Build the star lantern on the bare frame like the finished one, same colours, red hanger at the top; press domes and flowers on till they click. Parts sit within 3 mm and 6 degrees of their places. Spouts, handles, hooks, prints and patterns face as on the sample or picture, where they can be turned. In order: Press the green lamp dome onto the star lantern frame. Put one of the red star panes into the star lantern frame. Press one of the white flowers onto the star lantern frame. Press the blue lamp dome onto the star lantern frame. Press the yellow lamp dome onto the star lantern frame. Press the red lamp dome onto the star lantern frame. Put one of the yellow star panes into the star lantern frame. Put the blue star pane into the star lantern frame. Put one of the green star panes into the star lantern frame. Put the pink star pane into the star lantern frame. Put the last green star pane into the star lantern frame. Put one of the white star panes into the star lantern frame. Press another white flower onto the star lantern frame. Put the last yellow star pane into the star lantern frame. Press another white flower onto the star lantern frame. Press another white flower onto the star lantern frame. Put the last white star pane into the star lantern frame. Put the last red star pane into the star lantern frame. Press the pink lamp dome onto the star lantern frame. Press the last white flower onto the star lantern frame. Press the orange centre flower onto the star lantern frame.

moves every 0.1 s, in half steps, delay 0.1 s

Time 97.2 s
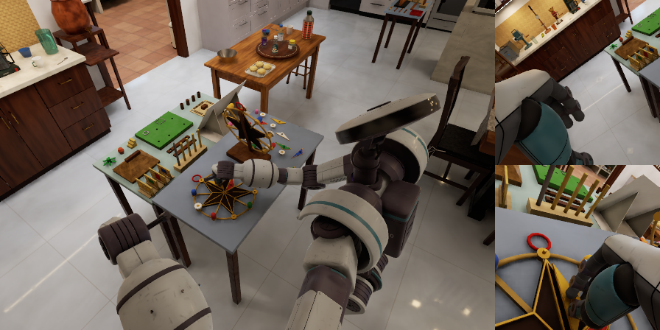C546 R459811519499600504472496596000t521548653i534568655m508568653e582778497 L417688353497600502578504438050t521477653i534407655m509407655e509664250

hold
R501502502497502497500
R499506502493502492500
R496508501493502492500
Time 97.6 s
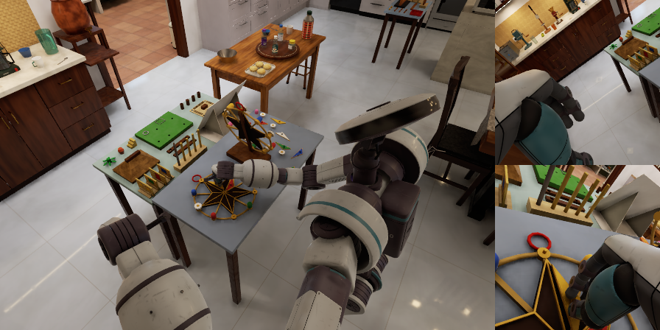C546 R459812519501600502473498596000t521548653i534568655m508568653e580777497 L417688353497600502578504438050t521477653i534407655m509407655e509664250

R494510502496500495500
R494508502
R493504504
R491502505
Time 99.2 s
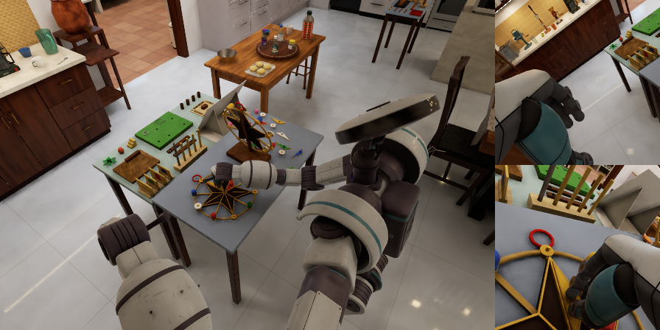C546 R458815520500600503473497596000t521548653i534568655m508568654e580778496 L417689353497600502578504438050t521477653i534407655m509407655e509664250

hold
R498502501
Rt501505498i499498498m500500499
Rt501498500i500504499m501505500
Rt501493501i500508500m501508501
Rt501492501i500507500m501508501
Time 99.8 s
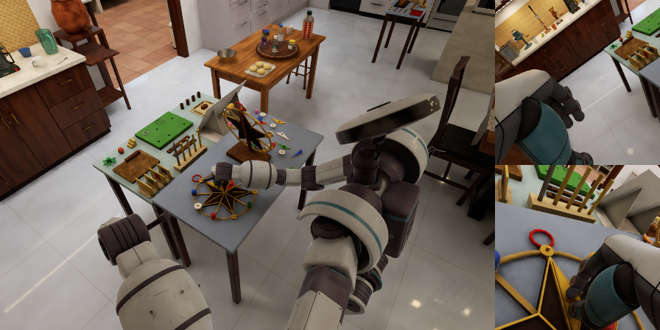C546 R458815520500600503473497596003t521547653i534570654m509570654e580778496 L417688353497600502578504438050t521477653i534407655m509407655e509664250

Rt501492500i500505500
Rt500493500i500502500
hold
R499498498t500494501
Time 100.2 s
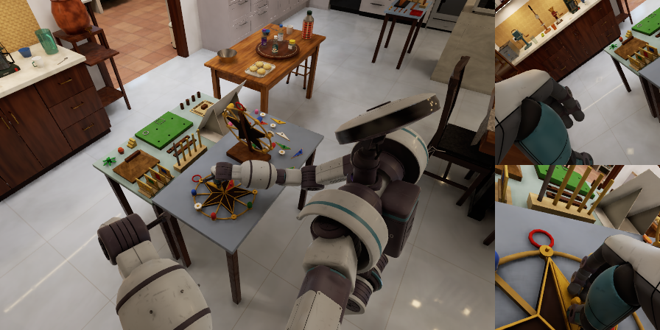C546 R458815520500600503473497596015t521541652i534577654m509577654e580778496 L417689353497600502578504438050t521477653i534407655m509407655e509664250

R499488498
R504474501t501492501i500503500m500503500
R523460501t500497501m500504500
R548456500t500500501i500503500
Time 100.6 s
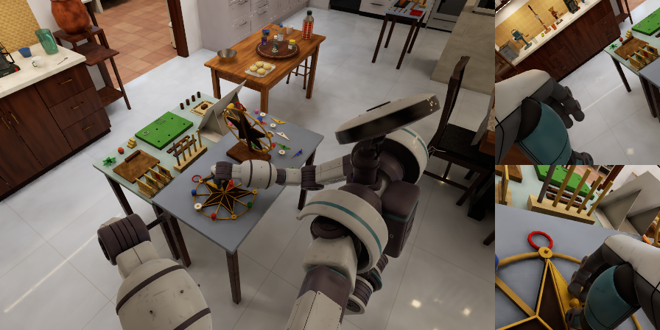C546 R458812520500600503473497596024t522534653i534578654m509578654e581777497 L417689353497600502578504438050t521477653i534407655m509407655e509664250

R577462500t500502500
R600472500e585516525
R613480500502500499500e598516527
R615486499
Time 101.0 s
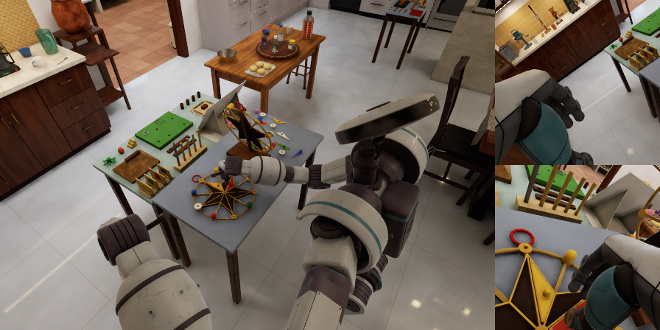C546 R475804520499600503472497596024t522535654i534580654m509581655e597781502 L417689353497600502578504438050t521477653i534407655m509407655e509664250

R615492501501498498500
R614494504
R614496506501500498500e610500518
R614500506e611496517
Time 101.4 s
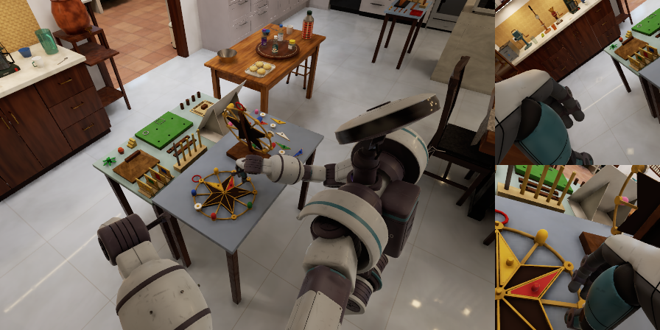C546 R498802521499600505472495596024t522536653i534580654m509581655e619783505 L417688353497600503578504438050t521477653i534407655m509407655e509664250

R615500508e615490516
R614502512500500500500e617486513
R611502517e619476513
R613504521499502498500e618468511
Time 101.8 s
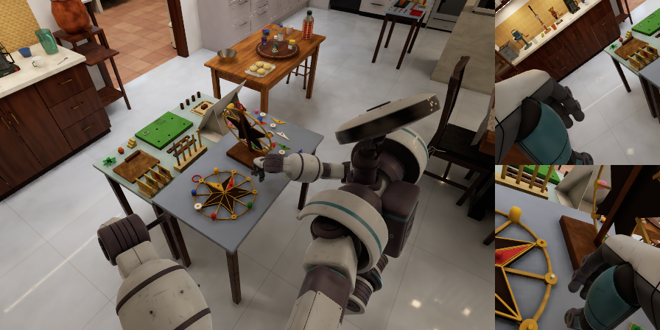C546 R521802523499600505472494596024t522536653i534580654m509581655e643780508 L417689353497600502578504438050t521477653i534407655m509407655e509664250

R609504528e618458511
R606506535e619450513
R603508547499502498500e615442516
R598508557498502499500e610434518
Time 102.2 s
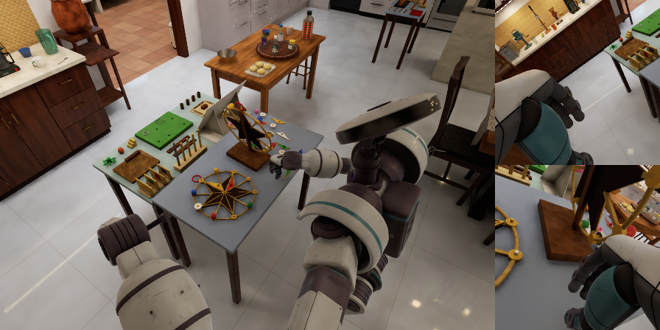C546 R543803529499600505473495596024t522536653i534580654m509581655e668770511 L417689353497600502578504438050t521477653i534407655m509407655e509664250

R587504568498502499500e597426519
R579504577e585422521
R568500588e571420523
R563504594498500499500e559424524
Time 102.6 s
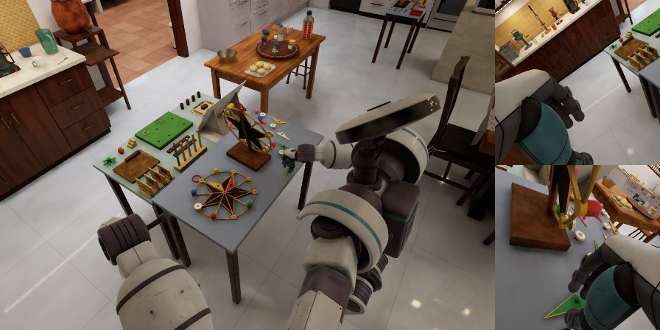C546 R561804544500600504474496596024t522536653i534580654m509581655e686754515 L417688353497600502578504438050t521477653i534407655m509407655e509664250

R553498601e547428524
R549502602e536434523
R543498604e527440521
R545504602e522448518
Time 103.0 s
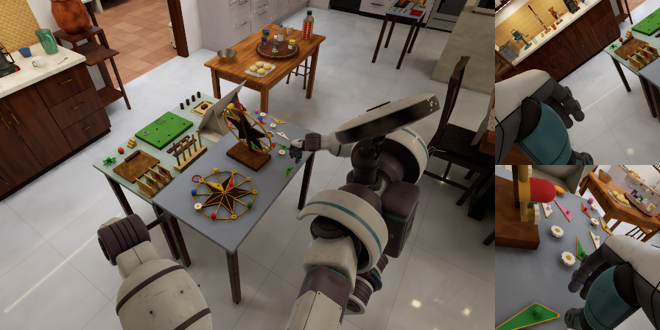C546 R572804565500600503474498596024t522536653i534580654m509581655e694740520 L417688353497600502578504438050t521477653i534407655m509407655e509664250

R544508600
R543512596500500500500
R533514576
R524518551
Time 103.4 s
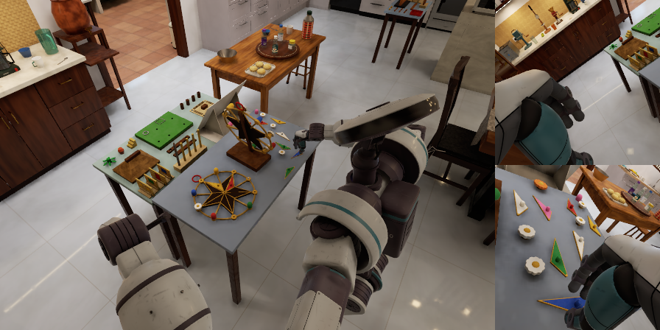C546 R580806585500600502474498596024t522536653i534580654m509581655e697733523 L417688353497600502578504438050t521477653i534407655m509407655e509664250

R512512526
R505506509502500499500
hold
hold
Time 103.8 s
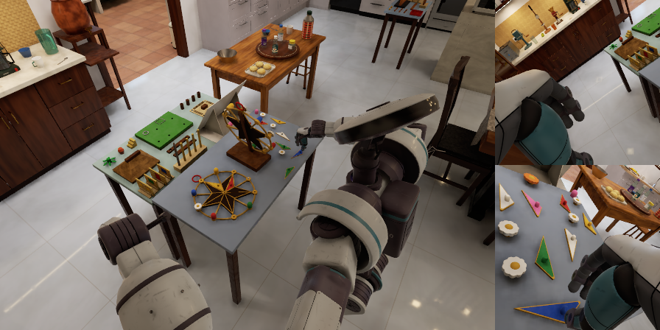C546 R583808590500600502473498596024t522536653i534580654m509581655e697733523 L417688353497600502578504438050t521477653i534407655m509407655e509664250

R499514498
R499530498
R500540500
R501536502
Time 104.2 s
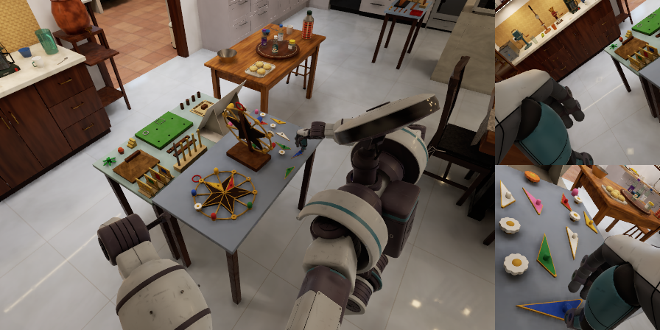C546 R583812589501600503473498596024t522536653i534580654m509581655e696736521 L417689353497600502578504438050t521477653i534407655m509407655e509664250

R500528500e494512495
R499520498
R500510500
hold
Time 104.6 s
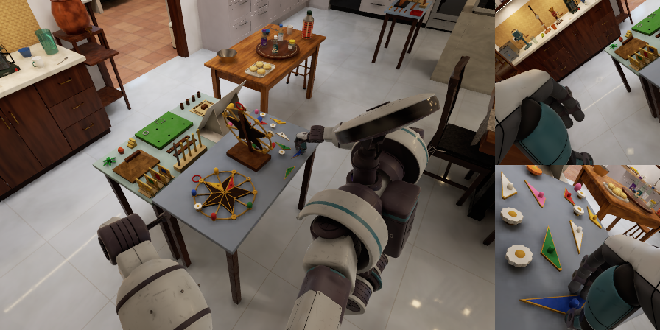C546 R583817590501600503473497596024t522536653i534580654m509581655e695739520 L417688353497600502578504438050t521477653i534407655m509407655e509664250

hold
Rt500502500i500499500m500498500
Rt500506500i500495500m500495500
Rm500495500
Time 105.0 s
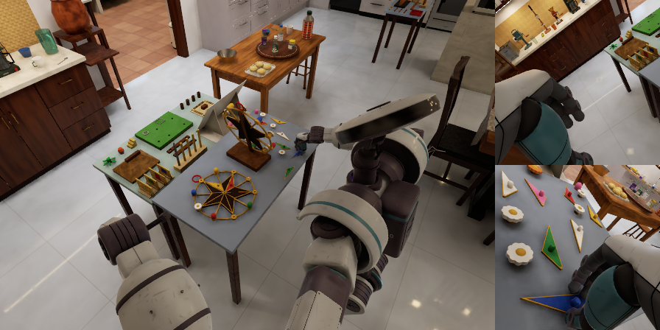C546 R583818589501600503473497596020t522538653i534579655m509579655e695739520 L417689353497600502578504438050t521477653i534407655m509407655e509664250

Rt500505500i500495500m500495500
Rt500505500i500495500m500495500
Rt500505500i500495500m500495500
Rt500505500i500495500m500495500
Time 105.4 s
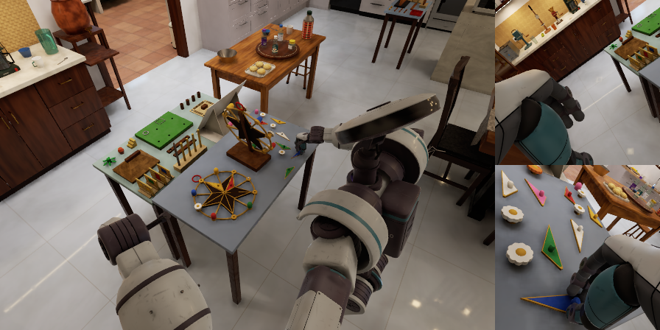C546 R583818589501600503473497596007t522544654i534572655m509572655e695739520 L417689353497600502578504438050t521477653i534407655m509407655e509664250

Rt500505500i500495500m500494500
Rt499500500i500494500m500499500
Rt500505498i499499499m499498498
Rt500509496i498498498m499497497
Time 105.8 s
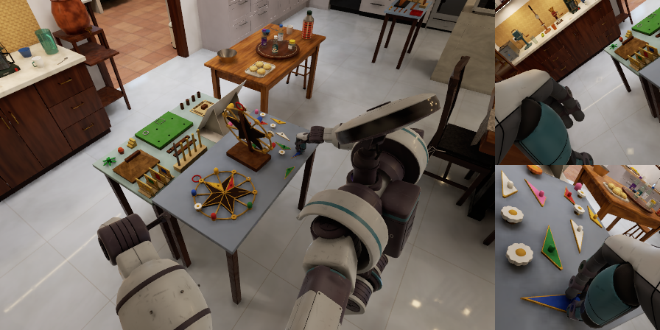C546 R583818589501600503473497596003t522545654i534568655m509570655e695739520 L417689353497600502578504438050t521477653i534407655m509407655e509664250

Rt501513496i498497498m499495498
Rt501511497m500495498
Rt501510497
Ri499495498
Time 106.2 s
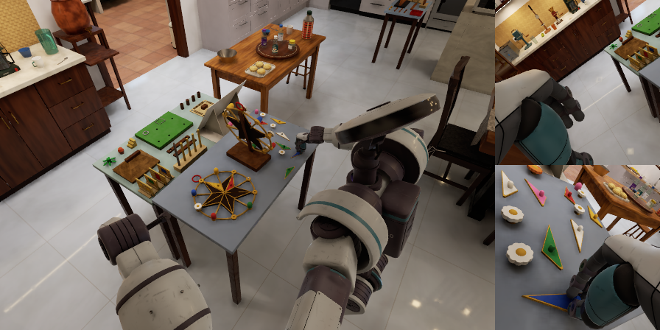C546 R583818589501600503473497596001t522548653i533570655m509569654e695739520 L417689353497600502578504438050t521477653i534407655m509407655e509664250

hold
hold
R500484500
R498466494
R491442478500494500500
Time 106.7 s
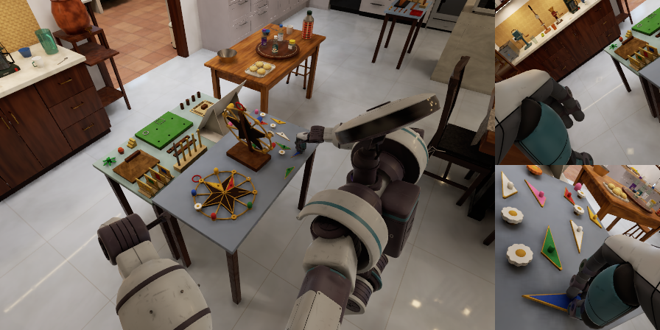C546 R583814589500600503474497596001t522548653i534570654m509569654e696737521 L417688353497600502578504438050t521477653i534407655m509407655e509664250

R483432455500488500500
R470436427500482500500e515454514
R461454405500478500500e511466509
R458474392498476501500
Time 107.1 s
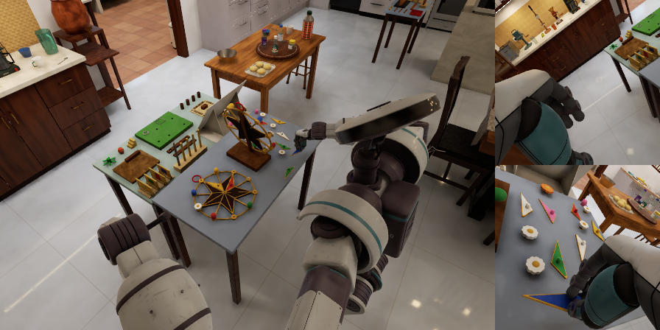C546 R577802576500600503463497593001t522548653i534570654m509569654e699729523 L417689353497600502578504438050t521477653i534407655m509407655e509664250

R455488390498474501500
R453502391498474501500
R447508393498474501500
R440510397498476501500
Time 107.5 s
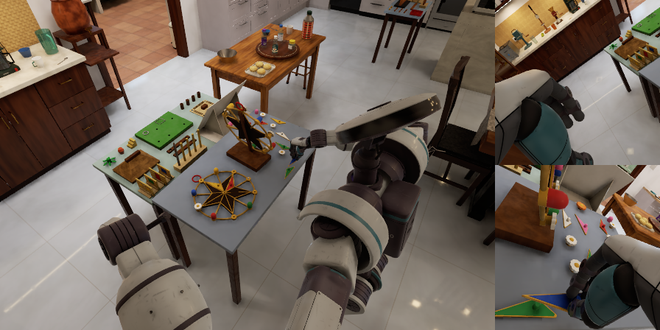C546 R568801553499600503447497585001t522548653i534570654m509569654e698733522 L417689353497600502578504438050t521477653i534407655m509407655e509664250

R433510401498476501500e462562492
R425508409498474501500e451566496
R415504417499474502500e438570495
R407500425499474502500
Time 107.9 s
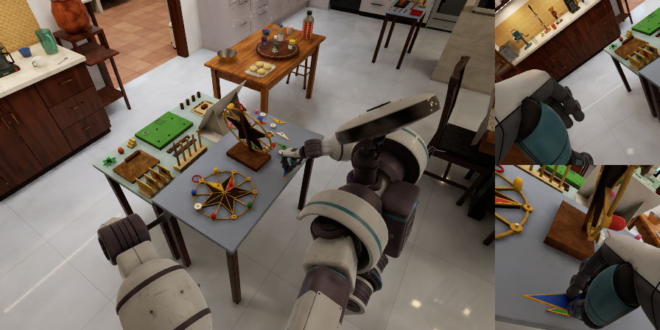C546 R553803534499600502432497574001t522548653i534570654m509569654e687748520 L417689353497600502578504438050t521477653i534407655m509407655e509664250

R403496433501474502500
R400498438500474500500
R396496443498474501500
R391496449498476501500
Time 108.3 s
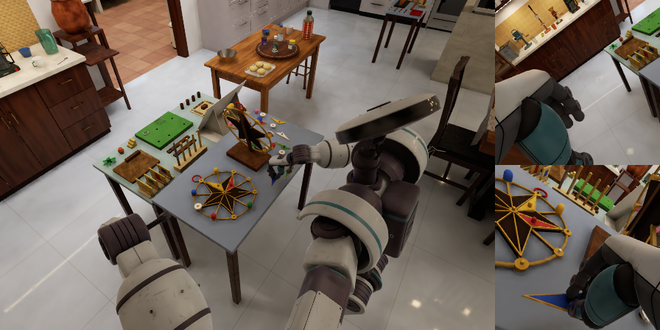C546 R532802521498600502420497560001t522548653i534570654m509569654e668762519 L417688353497600502578504438050t521477653i534407655m509407655e509664250

R390498451498476501500
R390500453498476501500
R391500455501476502500e394528500
R389504458501476502500
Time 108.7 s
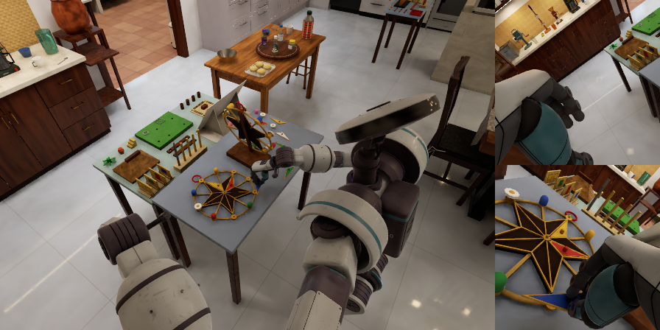C546 R509802511498600501411498545001t522548653i534570654m509569654e646771518 L417689353497600502578504438050t521477653i534407655m509407655e509664250

R389506458499476502500
R389512458498476501500
R392516461498478501500
R407524467501480502500
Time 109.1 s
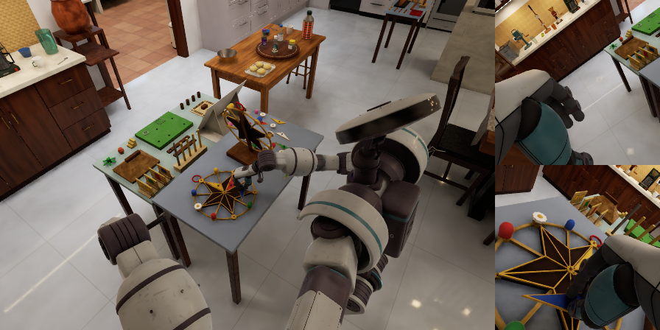C546 R486804502498600501405498530001t522548653i534570654m509569654e623774516 L417689353497600502578504438050t521477653i534407655m509407655e509664250

R431532477501484502500
R463534486
R486530496
R500520500499500502500
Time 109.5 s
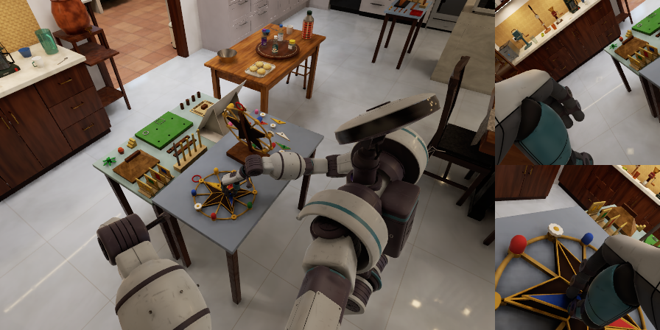C546 R476811498498600501403498523001t522548653i534570654m509569654e615776514 L417689353497600502578504438050t521477653i534407655m509407655e509664250

hold
hold
hold
hold
R502502499507500502500
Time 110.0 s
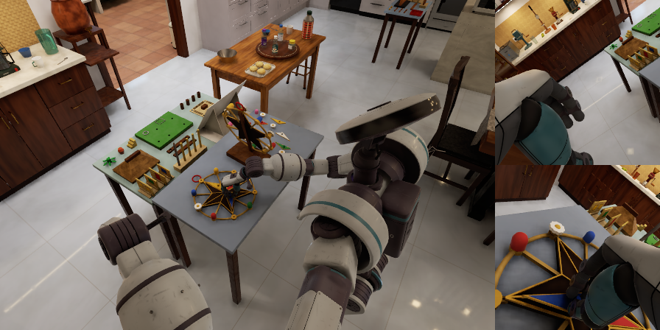C546 R477812498497600500403497522001t522548653i534570654m509569654e616776513 L417689353497600502578504438050t521477653i534407655m509407655e509664250

R502504499512500505500
R501506498510500505500
R501508498
R502508493
